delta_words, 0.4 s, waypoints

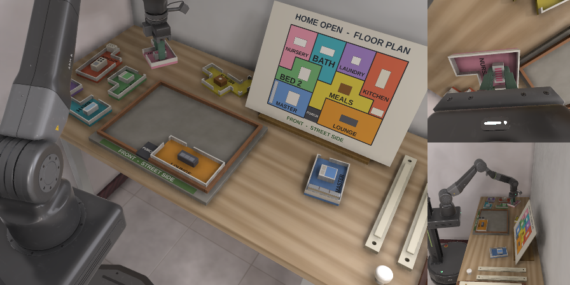R -162 754 1129, 0 100 0, 42 0 -91, 22. Base. Camera 842, 1 72 69, 100 -2 0

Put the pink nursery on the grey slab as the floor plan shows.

R right 5 near 40 ccw 35 close 6 B500500500
